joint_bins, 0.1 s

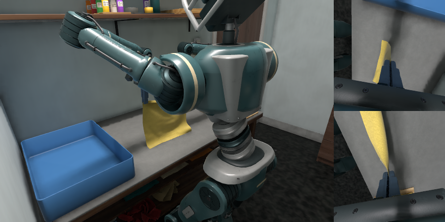R joints 91 38 -80 122 92 -99 -6, 368 -111 249, 6 -1 -100, 100 0 6, 2. L joints 130 37 -124 125 -71 67 166, 362 136 248, 7 0 -100, 100 0 7, 2. Torso joints 409. Base. Camera -396 584 570, 73 -55 -40, -61 -79 -4

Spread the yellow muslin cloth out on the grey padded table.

126 127 126 124 124 130 124 0 124 127 126 124 125 126 126 0 128 128 128 128
